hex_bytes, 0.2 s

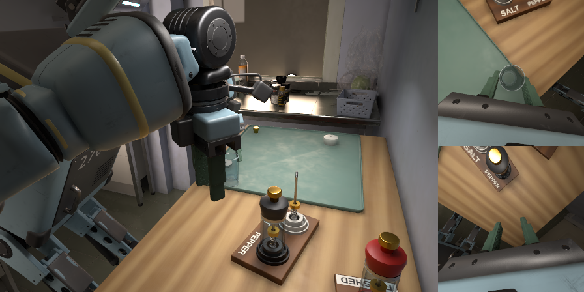R -27 232 380, 0 100 0, 48 0 -88, 39. L 11 373 741, 14 86 -49, -96 0 -27, 46. Base. Camera 1272, -2 41 91, 100 5 0

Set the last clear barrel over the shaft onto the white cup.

800800800800800800A4481A7FF7D4800800800A1B800800800
